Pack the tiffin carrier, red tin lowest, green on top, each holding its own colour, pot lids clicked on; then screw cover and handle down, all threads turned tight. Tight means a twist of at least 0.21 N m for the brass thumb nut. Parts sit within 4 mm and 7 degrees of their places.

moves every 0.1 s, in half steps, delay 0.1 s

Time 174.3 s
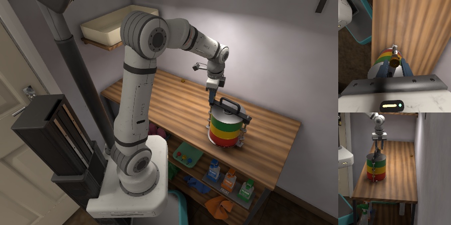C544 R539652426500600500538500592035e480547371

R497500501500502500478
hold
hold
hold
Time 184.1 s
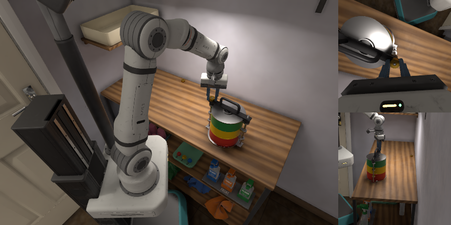C544 R539653426500600499408501540025e479547371

R499496502502528501500
hold
R500500500500492500500
R500500500500456500500
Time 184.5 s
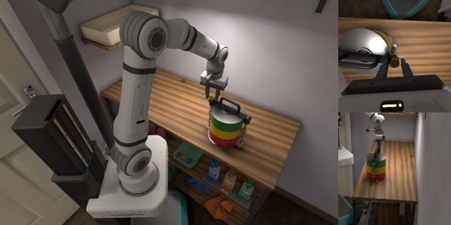C544 R539652426500600500413500550035e479547371

R499500502500414500500
R500500500502390501500
R500500500502386501500
R500500500500386500500
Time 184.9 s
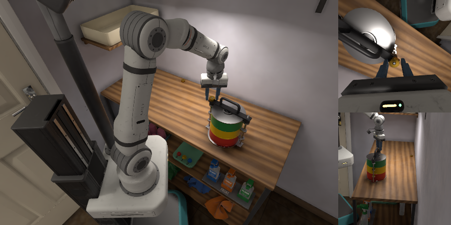C544 R539652426500600500401500484035e479547371

R500500500501384498500
R500500500501384498500
R501500498500386500500
R500498500500386500500
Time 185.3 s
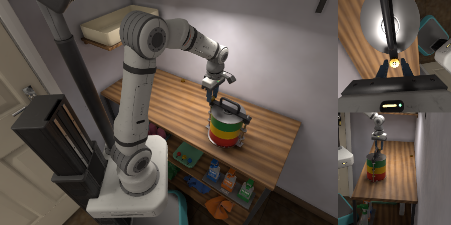C544 R539652426500600500443500418035e479547371

R500500500500386500500
R498500499500386500500
R500500500500384500500
R500500500500384500500
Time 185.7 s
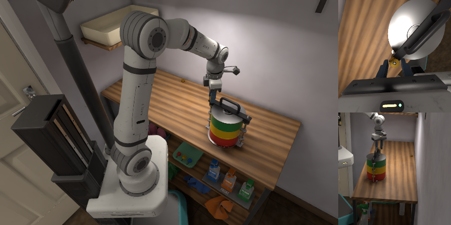C544 R539652426500600500510500401035e479547371

R500500500500386500500
R500500500500386500500
R500498500500386500500
R500500500500386500500
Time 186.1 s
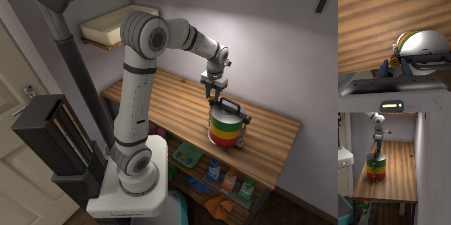C544 R539652426500600500579500439035e480547371

R498500499502386501500
R500500500502384501500
R500498500501384498500
R500500500501386498500
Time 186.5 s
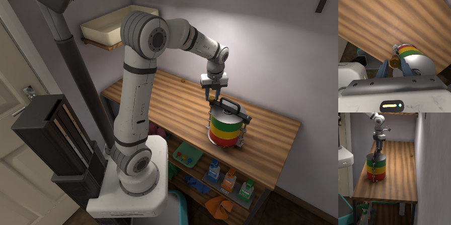C544 R539652426500600500597500525035e480547371

R500500500501386498500
R501500498500386500500
R500498500500392500500
R500500500500430500500
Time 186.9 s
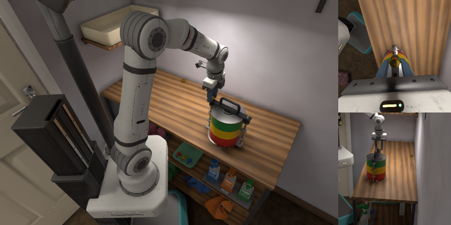C544 R539652426500600500550500587035e479547371

R500500500500472500500
hold
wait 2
R500502500500500500478
hold
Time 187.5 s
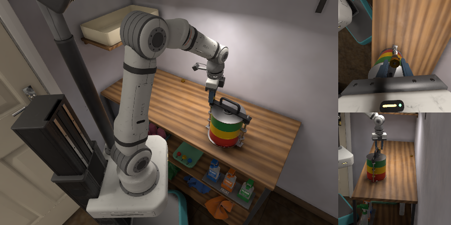C544 R539652426500600500539500592035e480547371

hold
hold
hold
hold
R498498499500508500500
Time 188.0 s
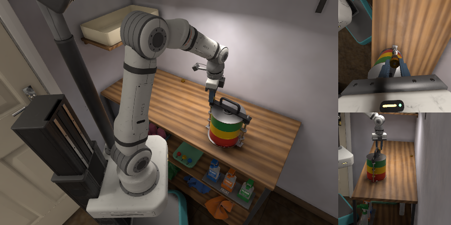C544 R539653426500600500539500592026e480547371

R498498499500544500500
R501498498500586500500
R499498497500610500500
R499498497500614500500
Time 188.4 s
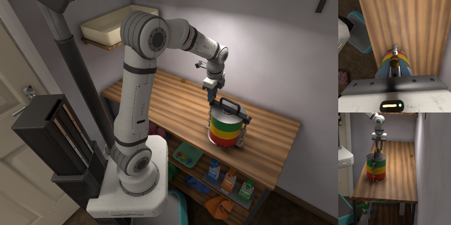C544 R539653426500600500571500570025e480547371

R499498497500616500500
R499498497500616500500
R499498497499616502500
R499498497499616502500
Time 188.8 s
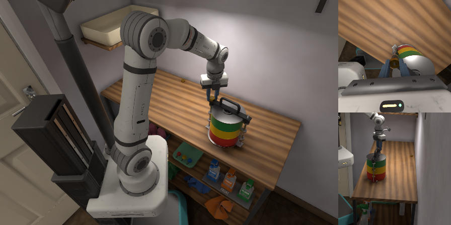C544 R539653426500600500599500487025e480547371

R499498497499616502500
R497498497499616502500
R496498498499616502500
R496498498499616502500
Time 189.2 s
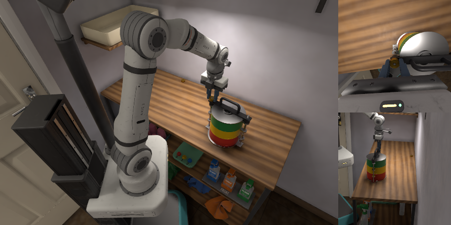C544 R539653426501600500559500419025e479547371

R496498498499616502500
R496498498499616502500
R496498498501616503500
R496498500501616503500
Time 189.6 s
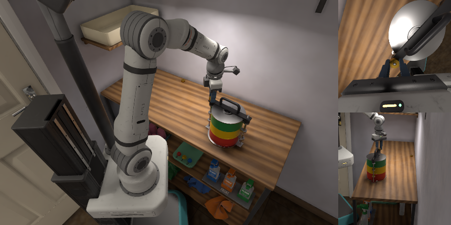C544 R539653426501600500482500402025e479547371

R496498500501616503500
R496498500501616503500
R497498501501616503500
R497498501501616503500
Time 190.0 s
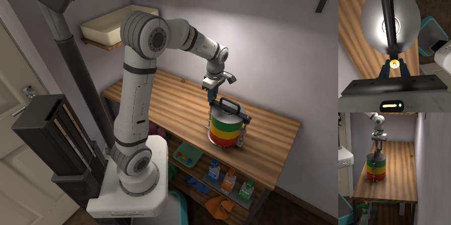C544 R539653426500600500417500445025e480547371

R497498501500616500500
R497498501500616500500
R497498501499614502500
R497498501499608502510
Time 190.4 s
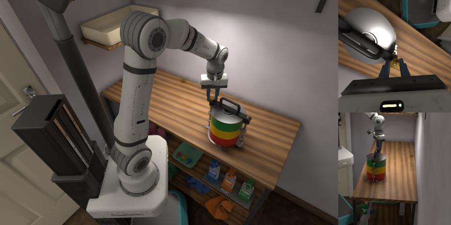C544 R539653426500600500403500522025e479547371

R499498502500570500500
R499498502500528500500
hold
R500498500501492503500
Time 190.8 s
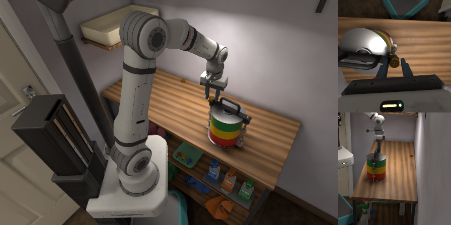C544 R539653426501600500414501551035e479547371

R500500500502456501500
R500500500500414500500
R498500499500390500500
R500498500500386500500
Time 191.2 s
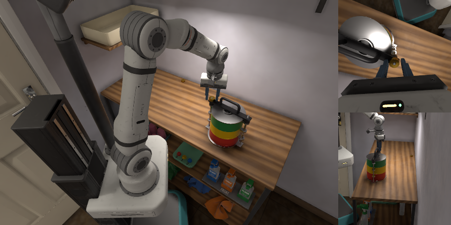C544 R539652426500600500400500504035e479547371

R501500498501386498500
R500500500501384498500
R500500500500384500500
R500498500500386500500
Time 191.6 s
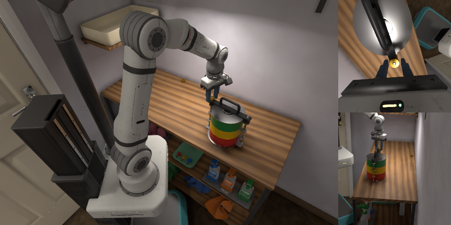C544 R539652426500600500428500430035e479547371

R500500500500386500500
R500500500500386500500
R500500500500386500500
R500500500500386500500
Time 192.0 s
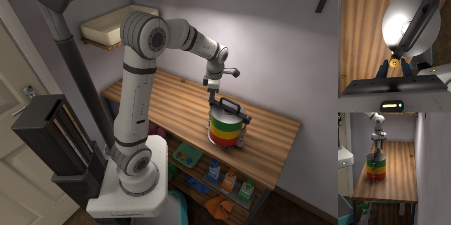C544 R539653426500600500500500400035e480547371

R498500499500384500500
R500500500500384500500
R500500500500386500500
R500498500500386500500
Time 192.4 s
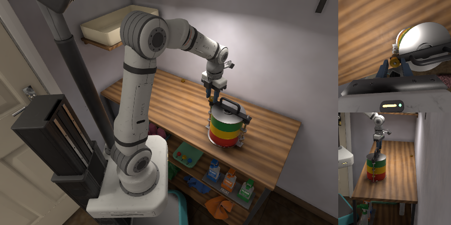C544 R539653426500600500573500431035e480547371

R500498500500386500500
R500500500502386501500
R501500498502386501500
R501500498501384498500
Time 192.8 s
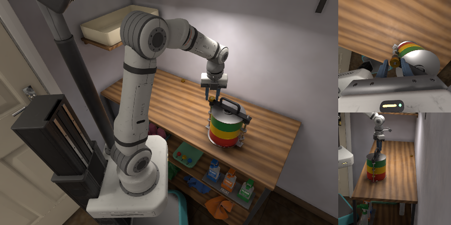C544 R539652426499600500600501505035e480547371

R500500500501384498500
R499500502500386500500
R500500500500386500500
R500500500501392498500
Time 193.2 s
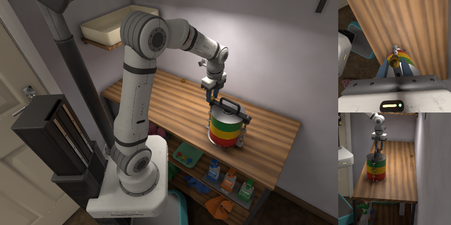C544 R539652426500600500573500569035e480547371

R498498499501430498500
R500498500500472500500
hold
hold
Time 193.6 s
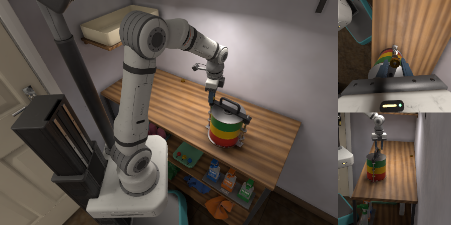C544 R539652426500600500539500592035e479547371

R500502500
R500502500500500500478
hold
hold
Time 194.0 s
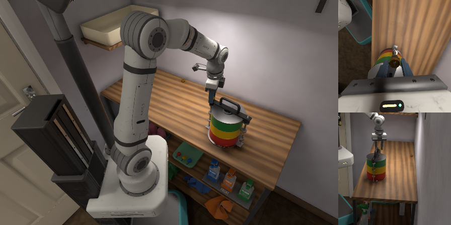C544 R539653426500600500539500592033e480547371

hold
hold
hold
R500500500500508500500
R500500500500546500500
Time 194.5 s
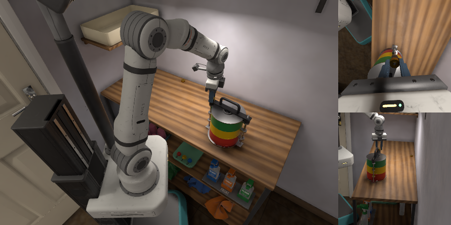C544 R539653426500600500539500592026e480547371

R500500500500586500500
R500500500500608500500
R500500500500614500500
R501500498500614500500
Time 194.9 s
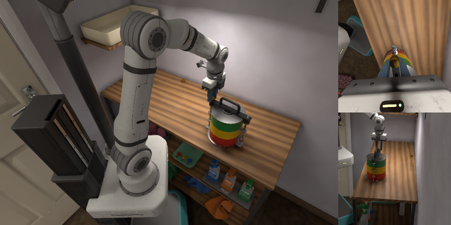C544 R539653426500600500584500554025e480547371

R501500498499614502500
R500500500499616502500
R500500500499616502500
R498500499499614502500
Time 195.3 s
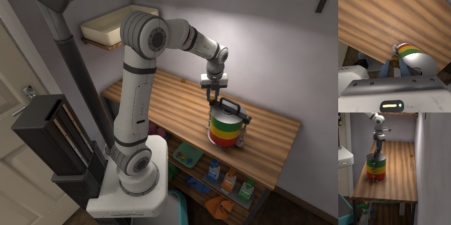C544 R539653426500600500597500477025e480547371

R498500499499614502500
R498500499499616502500
R498500499499616502500
R498500499501614503500
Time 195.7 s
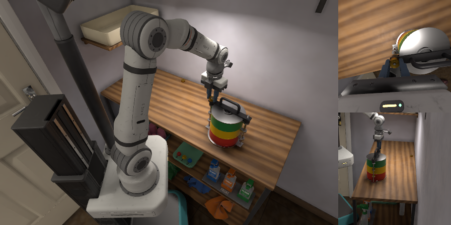C544 R539653426501600500550499413025e480547371

R498500499501614503500
R498500499501614503500
R498498499501616503500
R498498499501616503500
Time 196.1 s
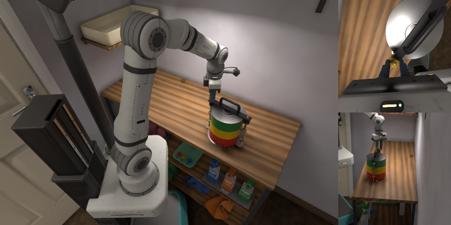C544 R539653426500600500482500402025e480547371

R498498499500616500500
R500498500500614500500
R500498500500614500500
R500498500500614500500
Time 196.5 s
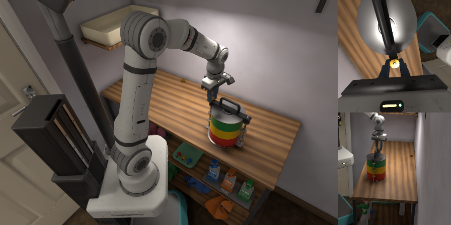C544 R539653426500600500411500454025e480547371

R500498500499616502500
R500498500499616502500
R500498500500608500500
R500498500500570500500
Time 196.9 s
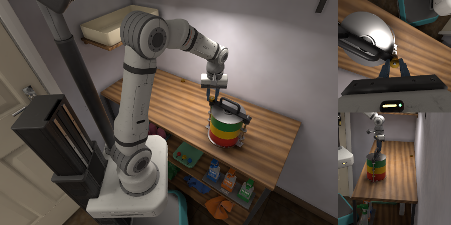C544 R539653426500600500405500532025e480547371

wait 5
R500496500
hold
hold
R500496500500500500510
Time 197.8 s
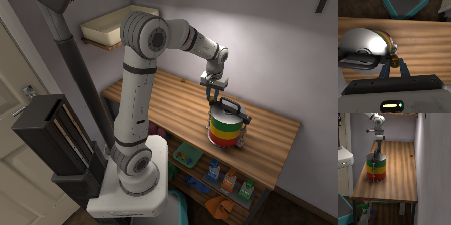C544 R539653426501600500414500551025e479547371

hold
hold
hold
R500492500
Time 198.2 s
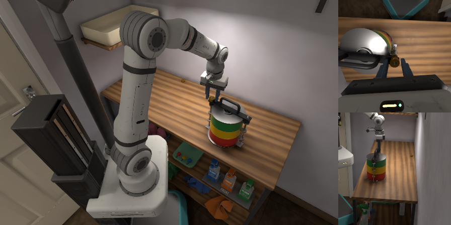C544 R539652426501600500414501551035e479547371

R500474500
R498464504500498500500
R494468508499494502500
R492482525499482502505
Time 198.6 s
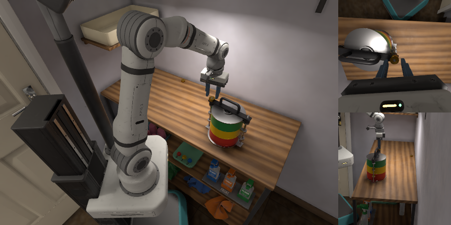C544 R539647427500600500413500550035e478546370

R486496546497468503500
R478508567495454502500
R476518581492442503500
R473524587490436502500
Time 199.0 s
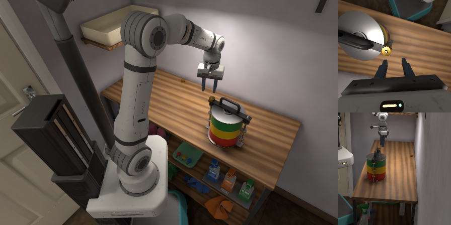C544 R535647437499600497404500527040e479548374

R474530589491432500500
R474532591492432499500
R476532590492432499500
R476534590493434497500
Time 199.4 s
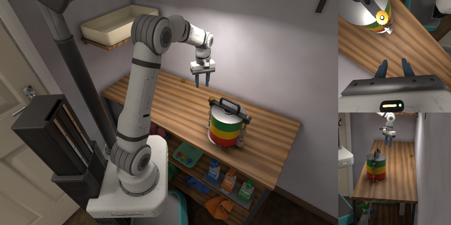C544 R530654458503599489404500474040e482556392

R479536589491434496500
R478536586492432494500
R479536589493432495500
R481536590494432493500
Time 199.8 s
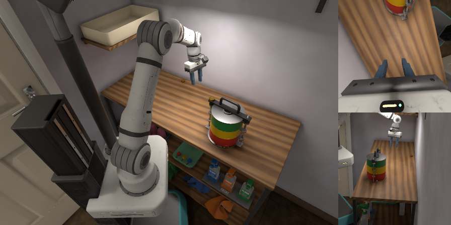C544 R525661476512598486427500432040e482565407

R481538590495432491500
R480538592497432492500
R480538592497434492500
R480538592498434490500
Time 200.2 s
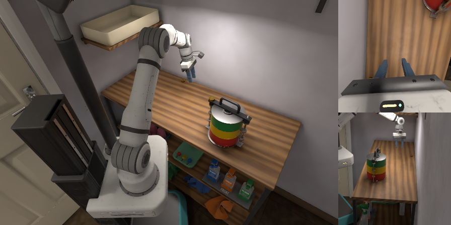C544 R521669495523597491466500406040e479575419

R480540592500432489500
R479538593502432490500
R479540593502432490500
R479542593502432490500
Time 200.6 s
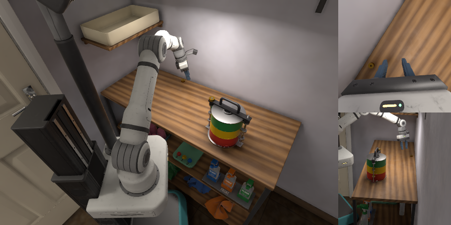C544 R517676511531595502508500400040e476583426

R477544594504434491500
R478544591506436492500
R479546583506440492500
R482542566505452493500
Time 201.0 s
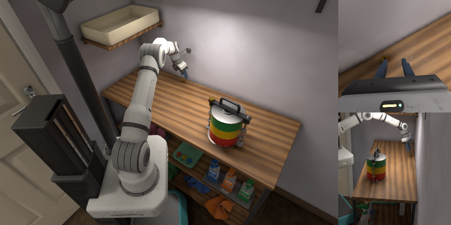C544 R512687532531593521556499417040e474598435

R488536547506466496500
R494528528505480498500
R499518513
R498512504500498500500
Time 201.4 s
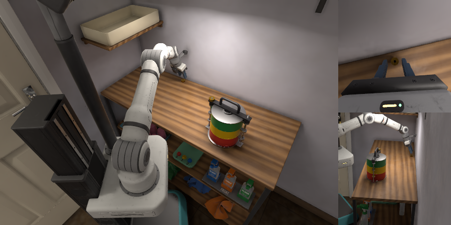C544 R510693539529591528569500428040e474604438

hold
R500500500
hold
hold
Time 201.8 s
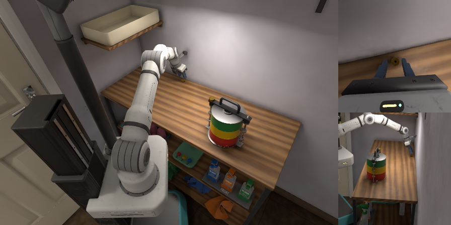C544 R510694539529591528569500428040e474604438

R504512502
R507524503
R507534503
R504534502
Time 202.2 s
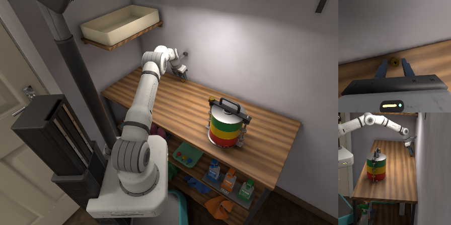C544 R511698540529592528569500428040e474607439

R500524500
R500516500500500500473
hold
hold
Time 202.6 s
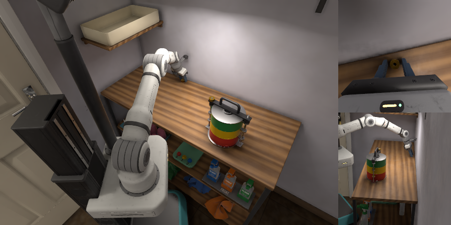C544 R511702540529592528569500428036e475610440

hold
hold
hold
R500496500
R501484498
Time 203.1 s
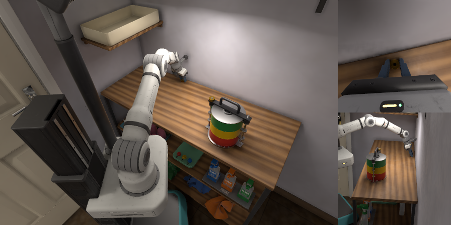C544 R511701540529592528569500428027e475610440

R503470493500496500500
R511460479500490500500
R523456462500482500500
R537452440500472500500
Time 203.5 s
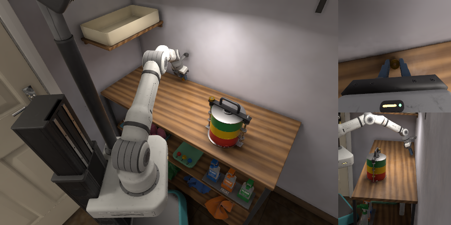C544 R513694536527591530574500433027e476601436

R549450421500464500500
R555452408500460500500
R556454406500458500500
R556456406500458500500
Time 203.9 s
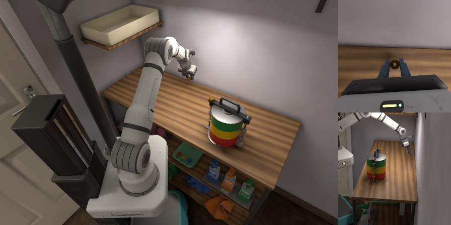C544 R522686521520591536588500452027e482586427

R558458407500456500500
R557460405500456500500
R557460405500456500500
R555460404500456500500
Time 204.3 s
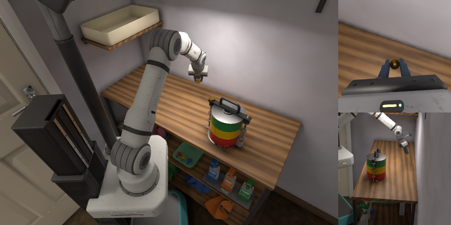C544 R536676499507591541599500484027e491571409

R555462404498456499500
R555462404498454499500
R555460404500454500500
R555462402500456500500
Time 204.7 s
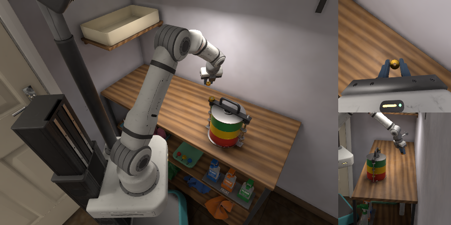C544 R547669479494591540599500515027e498565396

R554462401500456500500
R552464400498456499500
R551462398501456498500
R549462397501456498500
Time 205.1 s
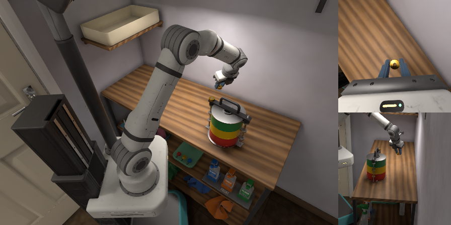C544 R558661459482591537590500544027e503563386

R548462394500456500500
R546464394498456499500
R542464392498456499500
R536464391498456499500
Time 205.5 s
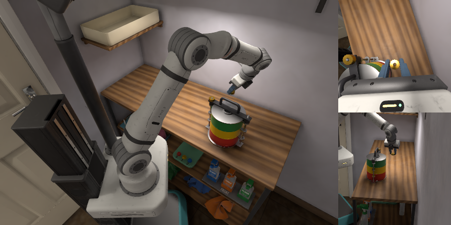C544 R567653437472591529572500569027e509563378

R531464389498456499500
R523464386500456500500
R516462383500456500500
R505466389498460499500
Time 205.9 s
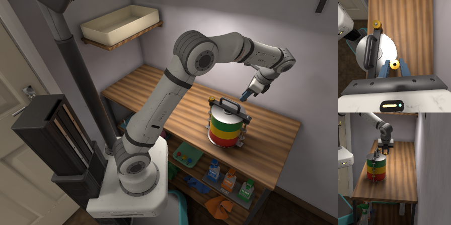C544 R572647416465591521551500586027e511562372

R497470401498466499500
R491478424498476499500
R490484448500482500500
R492492468500490500500
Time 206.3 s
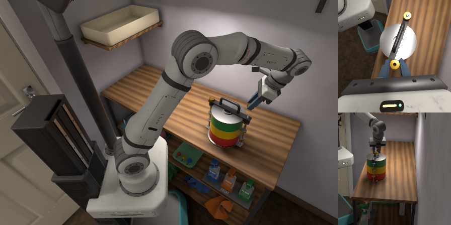C544 R572641398461591513531500595027e509559365

R495498482500494500500
hold
R499500497
hold
